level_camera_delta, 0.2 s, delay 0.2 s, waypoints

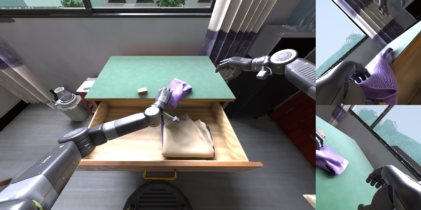R 362 342 514, -22 91 35, -66 -40 64, 54, tips 15 13 124, 21 81 125, 4 81 125, -13 82 121, -27 84 110. L 60 473 455, 16 75 64, -34 65 -68, 55, tips 15 -12 124, 21 -82 126, 4 -82 126, -13 -82 122, -27 -82 109. Base. Head 0 39. Camera 631, 0 76 65, 100 0 0

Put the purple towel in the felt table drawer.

R500500500500499499501t500501500i500500500m500499500r500499500l500500500 L502500507488504505512t500506500i501492499m500492499r500494500l500493500 B500499500
